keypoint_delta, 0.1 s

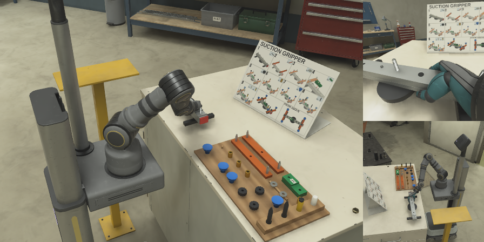R 42 944 1445, -27 69 67, 93 1 37, 21, tips 5 21 103, 14 61 105, 3 49 102. Base. Camera 1885, 0 57 82, 100 -1 0

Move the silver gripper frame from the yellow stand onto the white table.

R491504486514506500486506489t511535484i503476492m501493497 B500500500
